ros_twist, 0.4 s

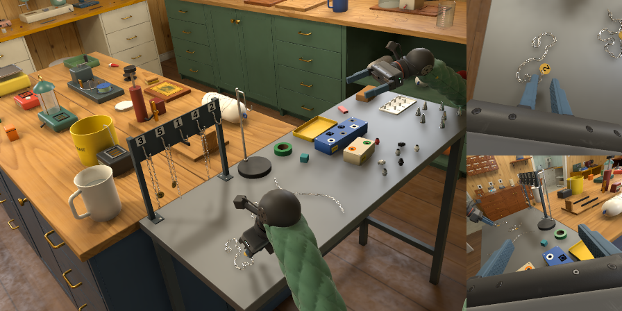R 669 25 206, 46 87 -19, 89 -46 2, 110. L 534 633 38, 50 -3 -87, -5 -100 0, 21. Camera -88 1128 799, 68 -51 -52, -66 -74 -12

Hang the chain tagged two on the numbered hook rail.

right_twist: {linear: {x: 0.000, y: 0.000, z: 0.000}, angular: {x: 0.00, y: 0.00, z: 0.00}}
right_gripper: {position: 0.110}
left_twist: {linear: {x: 0.022, y: 0.002, z: -0.021}, angular: {x: -0.02, y: 0.00, z: -0.42}}
left_gripper: {position: 0.021}
